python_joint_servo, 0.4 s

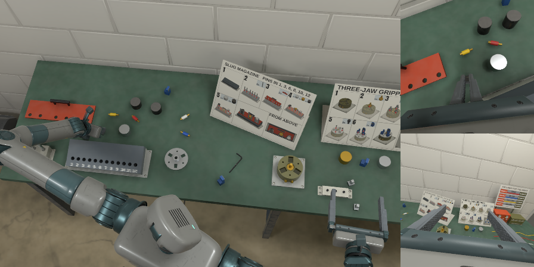R joints 11 65 57 141 -89 88 23, 429 -438 535, 92 25 -31, 28 -96 3, 128. L joints 14 101 -60 112 -122 23 45, 415 637 37, 42 4 -91, 11 -99 0, 11. Torso joints 827. Base. Camera -92 -252 1846, 35 23 -91, 46 -89 -5
right.servo_j([0.186, 1.141, 0.999, 2.464, -1.558, 1.537, 0.402])
right.gripper.move(0.128)
left.servo_j([0.250, 1.755, -1.040, 1.946, -2.136, 0.408, 0.785])
left.gripper.move(0.011)
torso.move(0.827)
base.move(0.000, 0.000, 0.000)

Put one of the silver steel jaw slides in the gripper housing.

right.servo_j([0.186, 1.140, 1.000, 2.463, -1.557, 1.538, 0.401])
left.servo_j([0.239, 1.887, -0.944, 2.055, -1.955, 0.441, 0.676])
left.gripper.move(0.000)
